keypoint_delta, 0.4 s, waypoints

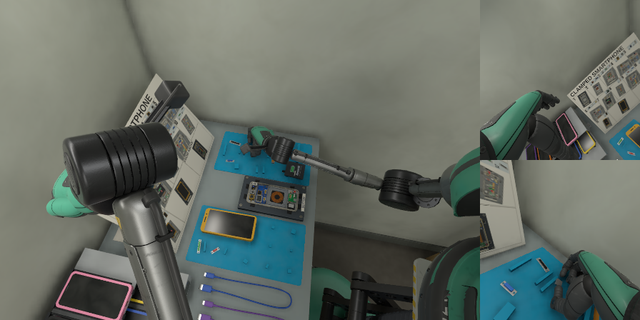R 29 764 558, -29 94 16, -14 -20 97, 9, tips 17 30 106, 18 64 108, 7 44 74, -10 40 66, -21 39 60. L -182 364 161, 0 100 0, 94 0 -35, 96, tips 15 12 123, 21 -106 124, 4 -106 125, -13 -107 122, -28 -104 102. Base. Camera 1617, -1 84 55, 100 1 0

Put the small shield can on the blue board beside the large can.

R501502499499499509501503492t500505500i501492500m500500500l500500500 L501500500 B500500500
